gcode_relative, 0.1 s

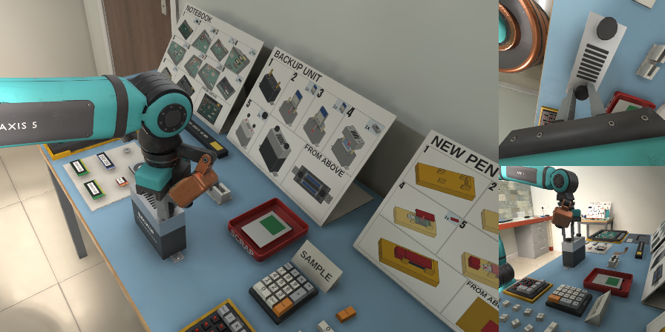R 563 -200 130, 0 0 -100, 98 19 0, 23. Camera 186 -557 651, 70 35 -63, 50 -86 8

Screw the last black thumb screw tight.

G91 G1 X0.0 Y0.0 Z0.0 A0.0 B0.0 C-12.0 S0.3
